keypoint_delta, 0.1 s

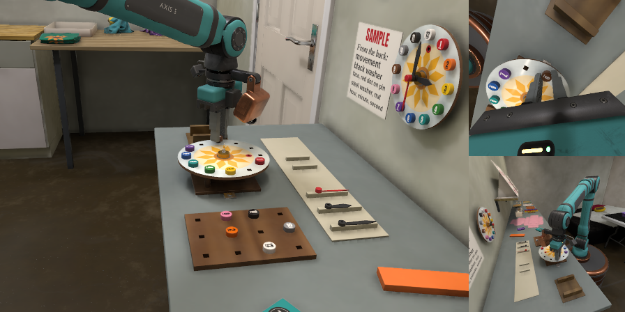R -20 344 894, 0 100 2, 56 -1 83, 19. Base. Camera 414, 2 41 91, 100 -5 0

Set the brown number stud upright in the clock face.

R498508497504500507496500494 B500500500
